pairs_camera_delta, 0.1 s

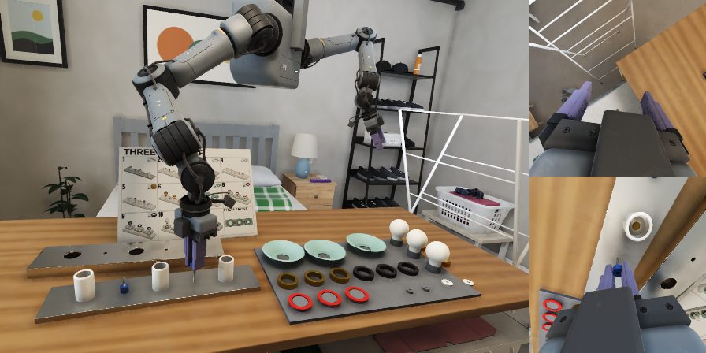R -162 197 693, -7 96 26, -77 -22 60, 16. L 517 -146 1333, 42 89 16, -44 35 -82, 91. Base. Camera 446, 8 -96 -26

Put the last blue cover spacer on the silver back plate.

R: position x=+1 y=+4 z=+1 grip=-6 | base forward=+0 left=+0 turn_left=+0.0
